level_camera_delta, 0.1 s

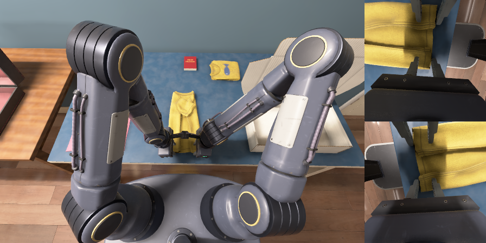R 61 719 271, -22 97 10, 3 -10 99, 34. L -42 718 271, 23 97 9, 0 10 -100, 34. Base. Head 0 60. Camera 736, 0 87 50, 100 0 0

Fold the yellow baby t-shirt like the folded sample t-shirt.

R500501502501500500496 L499502502501500500496 B500500500
